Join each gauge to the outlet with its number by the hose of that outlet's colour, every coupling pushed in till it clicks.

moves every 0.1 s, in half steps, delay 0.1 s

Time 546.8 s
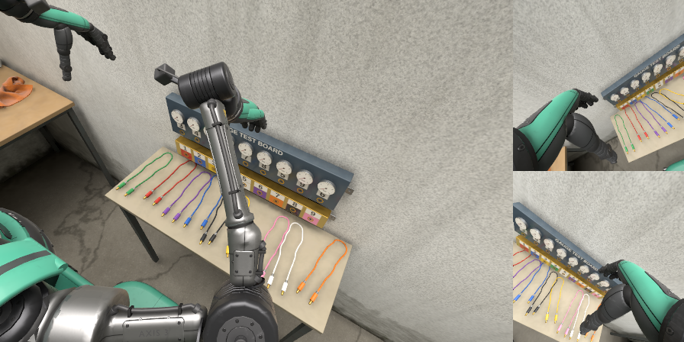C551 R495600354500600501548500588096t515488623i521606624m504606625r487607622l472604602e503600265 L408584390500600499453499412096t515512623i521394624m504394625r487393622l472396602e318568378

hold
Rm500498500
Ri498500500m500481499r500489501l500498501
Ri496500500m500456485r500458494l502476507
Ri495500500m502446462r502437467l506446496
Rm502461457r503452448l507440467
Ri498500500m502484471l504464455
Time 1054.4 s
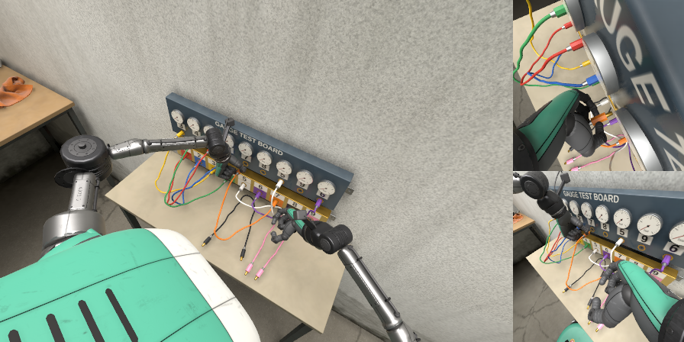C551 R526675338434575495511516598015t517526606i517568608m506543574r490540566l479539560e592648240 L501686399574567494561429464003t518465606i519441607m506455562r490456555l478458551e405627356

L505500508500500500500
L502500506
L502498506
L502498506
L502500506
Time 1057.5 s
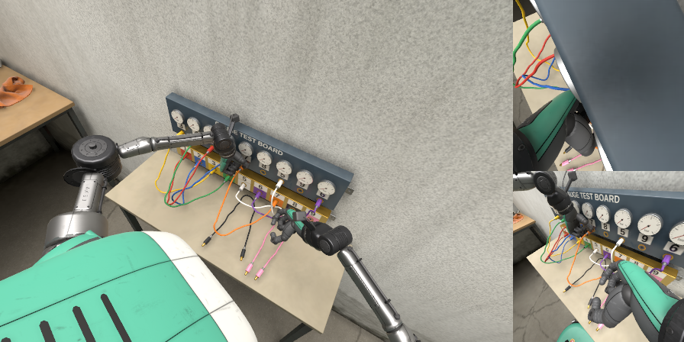C551 R525675337434575495511516598015t517526606i517568608m506543574r490540566l479539560e592648240 L504686403574567494562430465000t516461604i518438607m506455563r490456555l478458551e411628357

L516492527
hold
L512494519
hold
hold
R500508506500492498500e500494506 L505496514t506479486i506526484
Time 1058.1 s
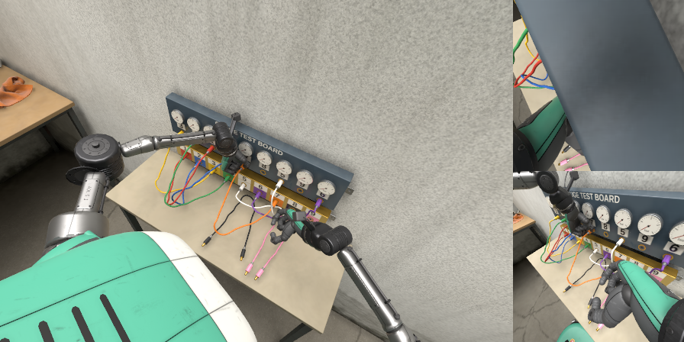C551 R525675337434575495511516598015t517526606i517568608m506543574r490540566l479539560e592648240 L505686404574567494562430465000t514460603i518437607m506455563r490456555l478458551e413627357

R498514506500482494500 L501498508t502492496i502511496
R493524507501470490500 L496502502t500501500i500501500
R484534503505464486500 L494502498i500499500
R476546500507456483500 L496502496t500501499i500498499
R470552498509448483500 Lt500500499i500498499
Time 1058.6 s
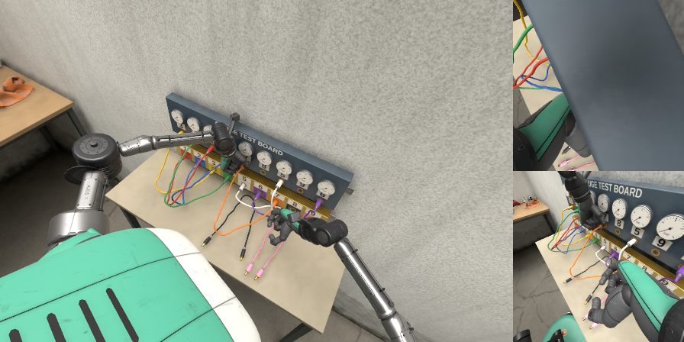C551 R523683337448582479482513597015t517526606i517568608m506543574r490540566l479539560e591650247 L505686404574567494561429464004t514464604i518435607m506455563r490456555l478458551e410627357

R468558499513444483500 L498502498t500506500i499495500m500500502r500501501l500501501
R466560499515442483500 L496500496t501510501m500501505r500501502
R466560499517442485500 L485494485500502500500t503511502i500498500m500502507r500502506l501502505
R466560499519442486500 L474486472500504500500t502505502i500501500m500501507r500501504l501501504
R466564499521442488500 L460478455502510502500m500500505r500501506
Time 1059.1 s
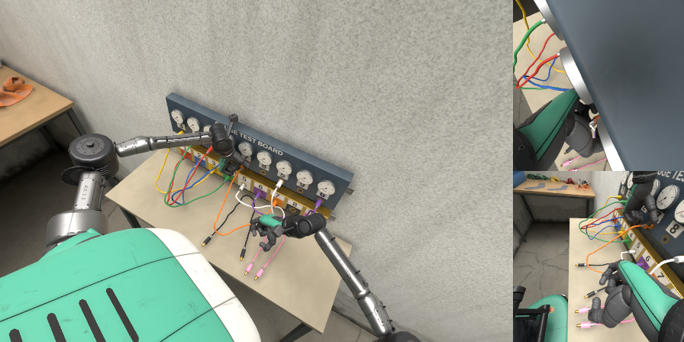C551 R516698337471591470441508580015t517526606i517568608m506543574r490540566l479539560e584657259 L501685401574567493561430463016t517475606i517431607m506457570r490459560l478461555e406627356

R466564499521442488500 L451472440504520504500m500500503r500501505l500500502
R470564500521444492500e469520535 L450470430507534507500m500500502r500502503
R474564504520448494500 L454470428509548509500r500500502l500500502
R481562508518456497500 L462472433513558509500r500500501
R487560509514464499500 L471476438515564509500l501500502
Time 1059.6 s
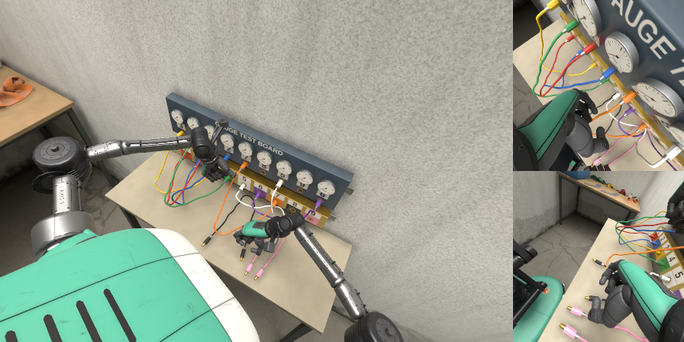C551 R509715338491597477411502545015t517526606i517568608m506543574r490540566l479539560e576663267 L489678383565572476549436440015t517474606i517432607m506457574r490460566l478461558e391625349

R495556512512472499500 L477482446517568507500e462496477
R499550516510478499500 L480486451518568505500e468494479
R503542514506486500500 L482490457518568503500l500500501
R505532512504492500500 L485492461518568503500
R505516508 L485496463518568499500t501500500
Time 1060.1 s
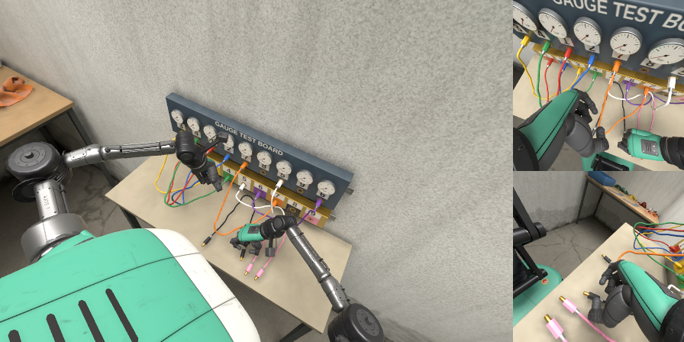C551 R509727342495598482404500529015t517526606i517568608m506543574r490540566l479539560e570668271 L483675370541580456506450414015t517474606i517432607m506457574r490460566l479461559e382625344

L483498465518570497500
L481502467518570495500
L479506470517568493500
L478510472515568489500
L476512474515568487500
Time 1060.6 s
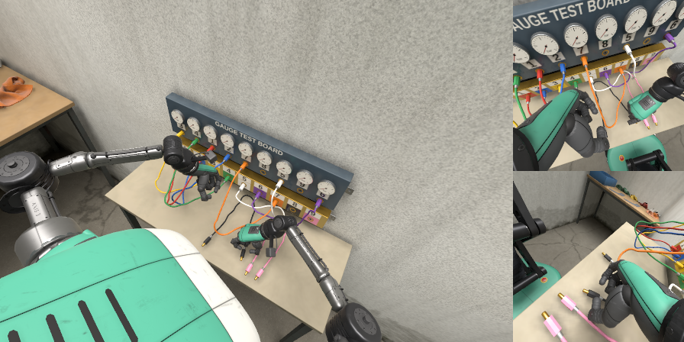C551 R510728342495598483404500529015t517526606i517568608m506543574r490540566l479539560e569668271 L477676362518585451450465421015t517474606i517432607m506457574r490460566l478461560e375628338

L472516474513570485500
L470520474511570485500
L468522477509568483500
R500500500 L468524479507568483500
L466524479503568482500
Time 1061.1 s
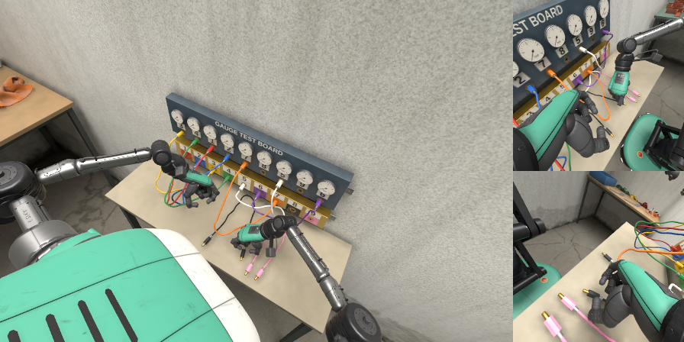C551 R510728342495598483404500529015t517526606i517568608m506543574r490540566l479539560e569668271 L469682356502588453409482462015t517474606i517432607m506457574r490460566l478461560e370631333

L466526481501564482500
L468524483499558484500
L471522484499552486500
L475520486497544488500
L477518490497536490500
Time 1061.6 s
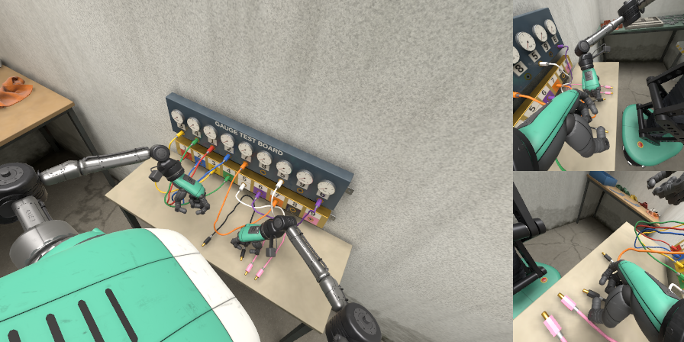C551 R509728342495598483404500529015t517526606i517568608m506543574r490540566l479539560e569668271 L461687352492588454401496510015t517474606i517432607m506457574r490460566l478461560e372632334

L481514492498528494500
L488510495498522496500e509498511
L494506497e507496507
L498502498500504498500e502494504
Le498496498
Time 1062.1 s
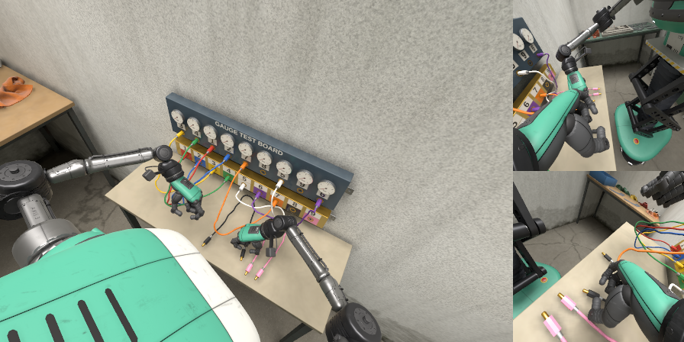C551 R510728342495598483404500529015t517526606i517568608m506543574r490540566l479539560e569668271 L458690351488588454403500526015t517474606i517432607m506457574r490460566l478461560e373632336

L500498500
hold
R500502500498500500500
R496516504484496503500
R493530511471490508500
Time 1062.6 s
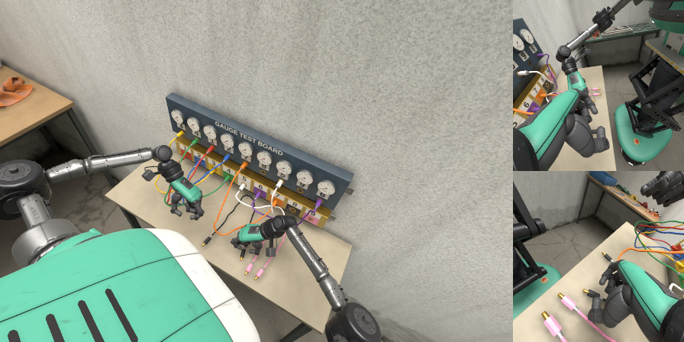C551 R509729342494598479404500528015t517526606i517568608m506543574r490540566l479539560e567668273 L458690351488588454403500525015t517474606i517432607m506457574r490460566l478461560e373632336

R491540513465488509500
R491544513466488507500
R493542509474490504500
R496534504484494503500
R500526500492498501500
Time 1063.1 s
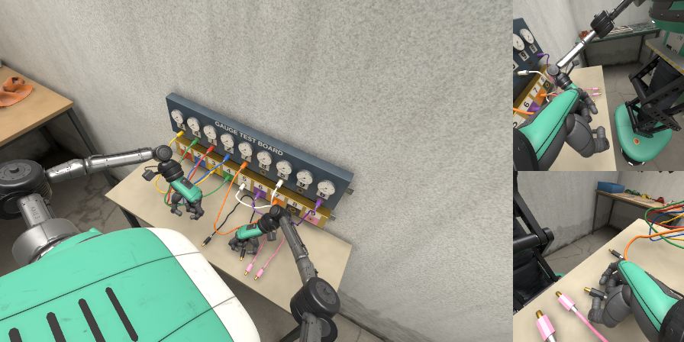C551 R507739344491589455402499519015t517526606i517568608m506543574r490540566l479539560e546669287 L458690351488588454403500525015t517474606i517432607m506457574r490460566l478461560e373632336

R502520500
hold
hold
hold
hold
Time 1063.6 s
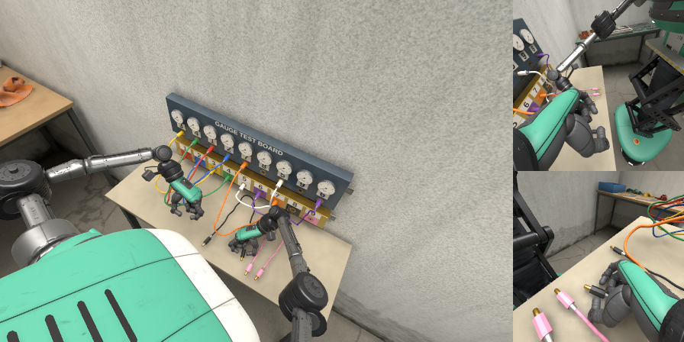C551 R507741344491588454402500519015t517526606i517568608m506543573r490540566l479539560e542669289 L458690351488588454403500525015t517474606i517432607m506457574r490460566l478461560e373632336

hold
Rm499500501
Rm499500502
Rt500499501
hold
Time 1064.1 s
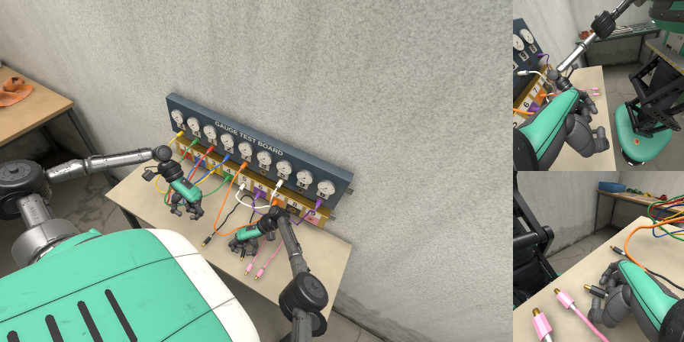C551 R507741344491588454402500519015t517526606i517568608m506543574r490540566l479539560e542669289 L458690351488588454403500525015t517474606i517432607m506457574r490460566l478461560e373632336

hold
Rt499499500i500499500
Rm501501501
hold
Rt500505500i501495500m501500500
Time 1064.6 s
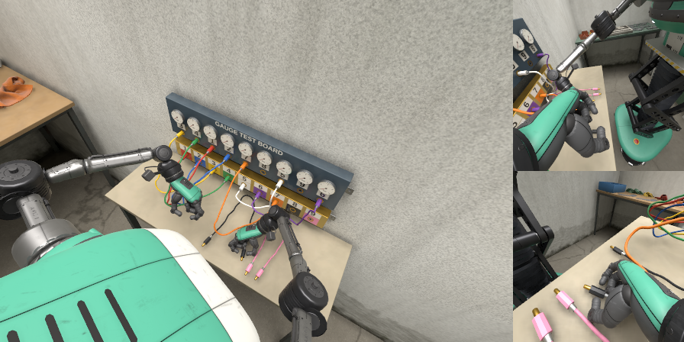C551 R507741344491588454402500519015t517526606i517567608m507544575r490540566l479539560e542669289 L458690351488588454403500525015t517474606i517432607m506457574r490460566l478461560e373632336

Rt500510500i501490500m500500499
Rt500508498i501492497m500500498r500500499l500500499
Rt501517492i503485491m500500497r500500497l501500497
Rt503524486i505480486m500500497
Rt502519489i503484490m500500497r500500497l501501497
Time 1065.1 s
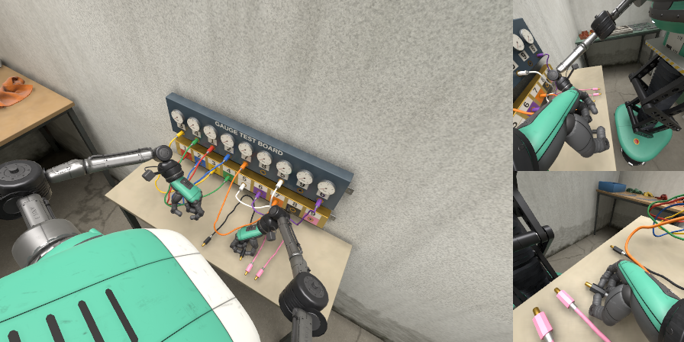C551 R507741344491588454402500519002t518534605i518559606m507545571r490540563l479539557e542669289 L458690351488588454403500525015t517474606i517432607m506457574r490460566l478461560e373632336

Rt501516492i503486492m500500497r500500497
Rm500500497r500500497l500500498
Rt501514493m500500497r500500497l500500498
Rt501510495i502489494m500500497l500500498
Rt501508496i502491495m500500497r500501497l500501498
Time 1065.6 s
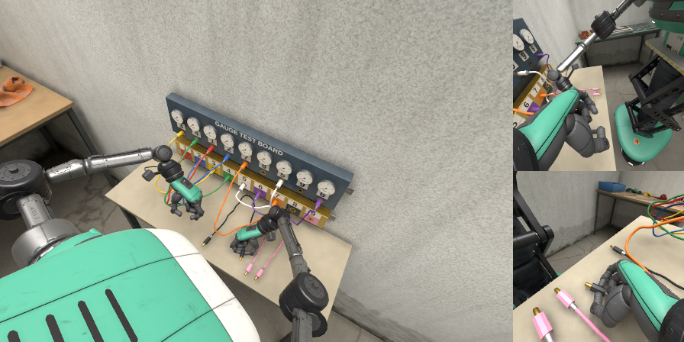C551 R507741344491588454402500519002t518535605i518560607m507545566r490540559l479540553e542669289 L458690351488588454403500525015t517474606i517432607m506457574r490460566l478461560e373632336

Ri502492496m500500497l500501498
Rm500500497l500501498
Rr499501499
R500498500
R500492500
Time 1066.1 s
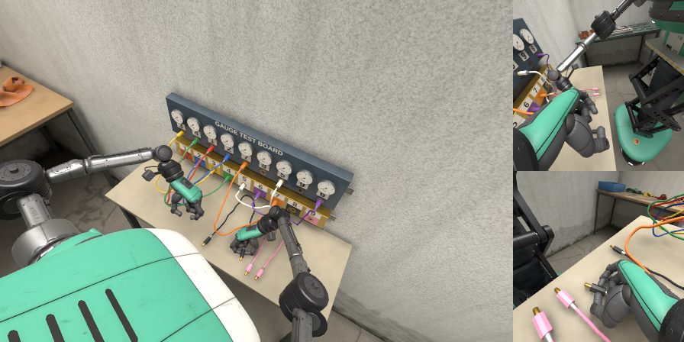C551 R507741344491588454402500519003t518535605i519560607m507545563r490542557l478541551e543669289 L458690351488588454403500525015t517474606i517432607m506457574r490460566l478461560e373632336

R498486496r500501499l500501500
R493480487500504500500
R488478477500510500500
R483478465500514500500e569510456
R479480460500518500500
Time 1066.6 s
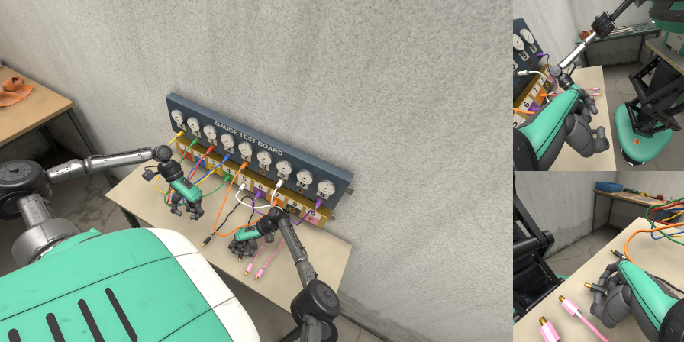C551 R505737340489588454403500524003t518535605i519560607m507545563r490542556l478542551e553671282 L458690351488588454403500525015t517474606i517432607m506457574r490460566l478461560e373632336

R476484458500520500500t502510496i501490495r500501500
R474486458500520502500
R474488458500518502500t502508496i501491495
R477492462498518502500
R479496468498516500500
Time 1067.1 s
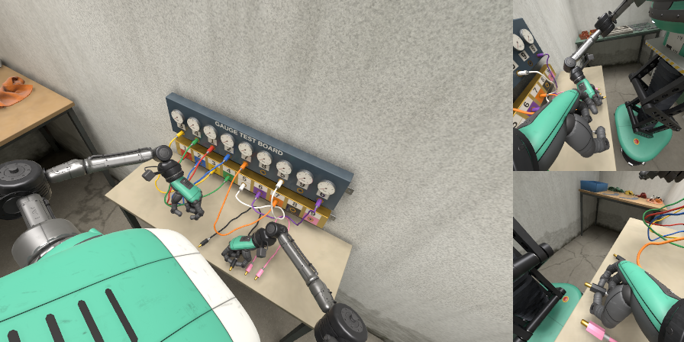C551 R498734329481588457408500540003t518535605i518560607m507545563r490543556l478542551e565674270 L458690351488588454403500525015t517474606i517432607m506457574r490460566l478461560e373632336

R486496477500512500500
hold
hold
hold
hold
